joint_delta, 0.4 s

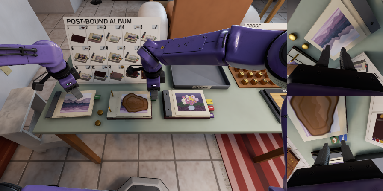R joints 125 3 49 85 107 79 -58, 505 -16 55, 1 -11 -99, 100 7 0, 35. L joints 154 44 12 112 -35 -65 -4, 472 318 68, 4 -5 -100, 75 66 0, 30. Torso joints 658. Base. Head 4 53. Camera 124 5 545, 60 4 -80, 7 -100 0

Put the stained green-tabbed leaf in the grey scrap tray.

R500500498501502495502500 L381499652466495468276505 B500500500 E500500
